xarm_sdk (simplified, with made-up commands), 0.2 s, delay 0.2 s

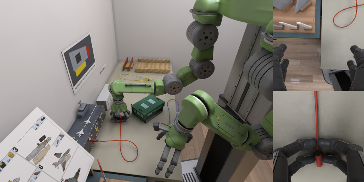R 493 -248 0, 0 0 -100, 100 -10 0, 0, tips 18 -9 132, 18 6 132, -18 14 131, -18 -14 131. L 346 152 187, 34 -6 -94, -29 -96 -5, 126, tips 18 74 147, 18 -74 147, -18 -74 147, -18 74 147. Base. Camera 489 499 732, -12 -82 -57, -99 16 -3
right.set_servo_cartesian([493.3, -248.2, -0.4, 179.9, 0.1, 84.4])
right.set_gripper_position(0)
right.move_thumb(18.4, -9.3, 132.4)
right.move_index(18.4, 6.0, 132.3)
right.move_middle(-18.4, 13.9, 130.6)
right.move_ring(-18.4, -13.8, 130.7)
left.set_servo_cartesian([346.5, 152.2, 187.4, -177.1, -20.1, -18.0])
left.set_gripper_position(850)
left.move_thumb(18.4, 74.0, 146.6)
left.move_index(18.4, -74.1, 146.5)
left.move_middle(-18.4, -74.1, 146.5)
left.move_ring(-18.4, 74.1, 146.5)
base.move(0.0, 0.0, 0.0)

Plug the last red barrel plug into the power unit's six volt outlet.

right.set_servo_cartesian([494.2, -248.4, 3.2, 179.9, 0.1, 84.4])
right.set_gripper_position(1)
right.move_thumb(18.4, 8.0, 118.2)
right.move_index(18.4, -19.8, 110.6)
right.move_middle(-18.4, -11.3, 113.5)
right.move_ring(-18.4, 11.6, 113.7)
left.set_servo_cartesian([346.6, 152.0, 187.4, -177.1, -20.2, -18.0])
base.move(0.0, -0.1, 0.0)
